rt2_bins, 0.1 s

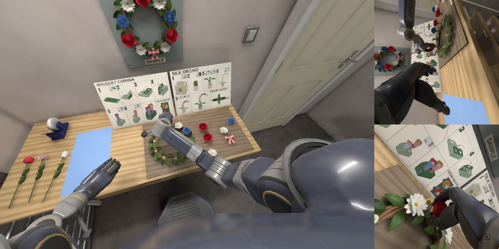R 566 -18 67, 17 -27 -95, 98 8 16, 25, tips 15 24 124, 24 65 126, 6 65 125, -10 41 64, -21 40 58. L 324 291 135, 64 24 -73, -44 89 -9, 96, tips 15 12 123, 21 -106 124, 4 -106 125, -13 -107 122, -28 -104 102. Base. Head -15 55. Camera 102 -18 709, 55 -15 -82, -26 -97 0

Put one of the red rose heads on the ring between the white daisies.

0 128 128 127 128 128 128 191 128 128 128 128 128 128 128 128 128 128 128 128 128 128 128 128 128 128 128 128 128 0 128 128 128 128 128 128 128 128 128 128 128 128 128 128 128 128 128 128 128 128
